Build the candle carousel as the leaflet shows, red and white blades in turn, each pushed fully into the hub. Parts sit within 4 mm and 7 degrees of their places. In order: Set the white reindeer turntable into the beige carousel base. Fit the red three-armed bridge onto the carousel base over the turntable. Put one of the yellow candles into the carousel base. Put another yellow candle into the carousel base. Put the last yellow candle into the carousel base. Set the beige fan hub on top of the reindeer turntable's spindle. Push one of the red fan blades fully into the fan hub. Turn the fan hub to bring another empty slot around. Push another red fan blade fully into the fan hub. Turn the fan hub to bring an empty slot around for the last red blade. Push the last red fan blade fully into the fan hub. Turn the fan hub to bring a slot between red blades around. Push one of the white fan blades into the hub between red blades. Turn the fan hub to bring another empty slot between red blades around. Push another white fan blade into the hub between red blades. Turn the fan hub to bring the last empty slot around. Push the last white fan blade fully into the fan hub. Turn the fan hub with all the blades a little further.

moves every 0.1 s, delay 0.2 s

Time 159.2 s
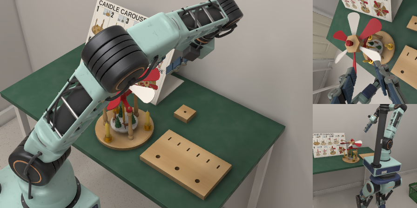C541 R503668494458586529590542509040e481596403

R463512529491499485500
R464519528491499485500
R466525526491499486500
R468527525491499485500
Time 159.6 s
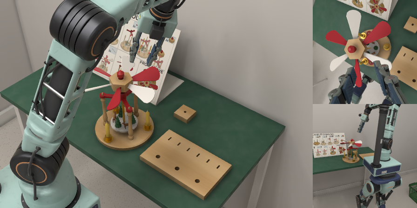C541 R487674507478596515597522506040e469590416

R473526522491499486500
R477525518492499488500
R486523511495500492500
R492521505498500495500
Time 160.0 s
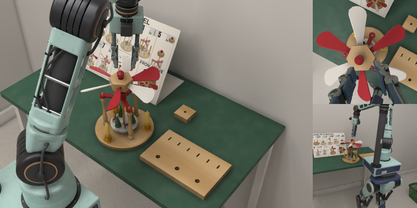C541 R476686516497600501600503506040e468591430

R496521502
R499520501
R500513500
hold
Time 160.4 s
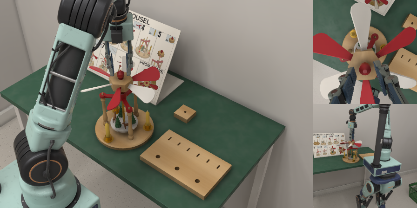C541 R475694517500600500600500506040e470593434

hold
hold
hold
hold
R500500500500500500478
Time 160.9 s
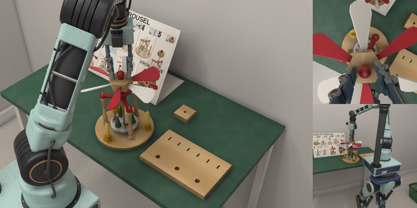C541 R475695517500600500600500506040e470593434

hold
hold
hold
hold
hold
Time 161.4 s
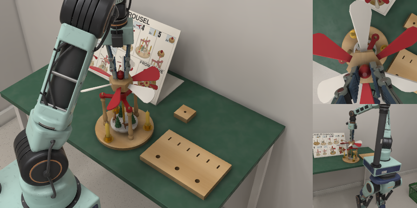C541 R475695517500600500600500506023e470593434

R500499500500504500500
R501498500500512500500
R501498500500524500500e496499501
R500499500500537500500
R500500500500546500500
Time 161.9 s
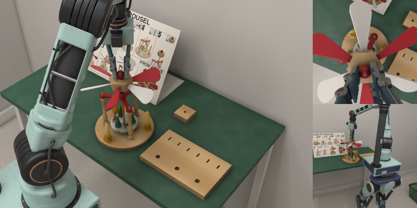C541 R475695517500600500599500487023e469593435

R499499500500549500500
R500499500500542500500
R500501500500529501500
R500501500500517500500
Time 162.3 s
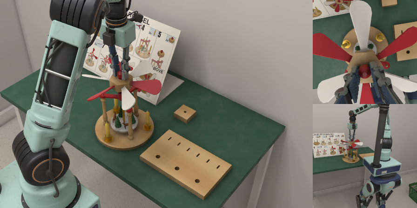C541 R475695517500600500573500432023e463592436

hold
R500500500500501500500
hold
hold
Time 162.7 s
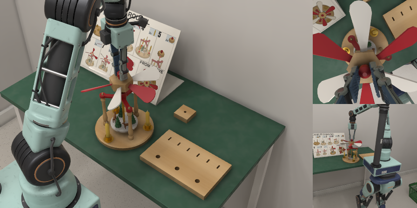C541 R475695517500600500557500418023e463591436

hold
R500500500500500500511
hold
hold
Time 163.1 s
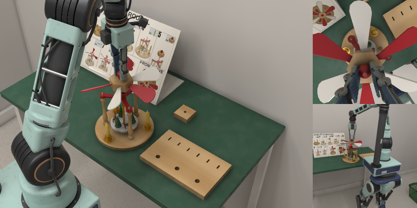C541 R475695517500600500556500417023e463591436

hold
hold
hold
R500490500
R499478498
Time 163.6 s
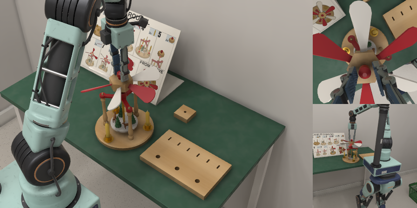C541 R475695517500600500556500417034e463591436

R497467492
R494462484
R490465473
R487472466
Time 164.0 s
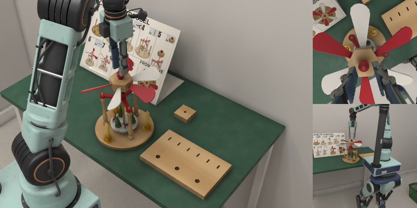C541 R474684514500600500556500417034e456588430

R488480470
R491486479
R496493490
hold
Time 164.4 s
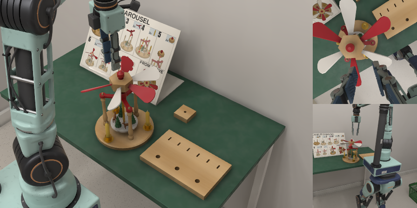C541 R469672501500600501556501417034e439584420

hold
hold
hold
hold
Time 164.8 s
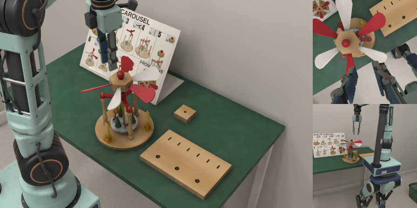C541 R469672500500600500556500417034e439584419

hold
hold
hold
hold
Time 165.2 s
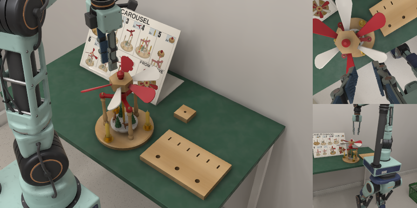C541 R469672500500600500556500417034e439584419

hold
hold
hold
hold
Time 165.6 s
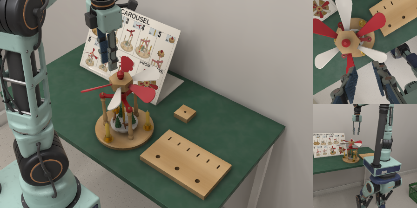C541 R469672500500600500556500417034e439584419

done
